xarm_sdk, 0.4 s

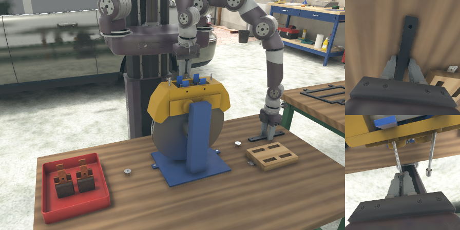R 243 38 1024, -11 1 -99, 1 -100 -1, 12. L 347 430 713, 1 0 -100, 100 0 1, 36. Base. Camera 1196 -398 1377, -82 33 -46, 37 93 1
right.set_servo_cartesian([242.8, 38.1, 1024.1, -179.5, 6.3, 0.8])
right.set_gripper_position(111)
left.set_servo_cartesian([346.6, 430.0, 713.4, 179.7, 0.0, 90.2])
left.set_gripper_position(323)
base.move(0.0, 0.0, 0.0)

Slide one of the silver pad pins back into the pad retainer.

right.set_servo_cartesian([262.4, 37.8, 1024.5, -179.5, 6.2, 0.8])
right.set_gripper_position(1)
left.set_servo_cartesian([346.7, 430.1, 713.3, 179.7, 0.0, 90.2])
base.move(-0.1, 0.0, 0.0)
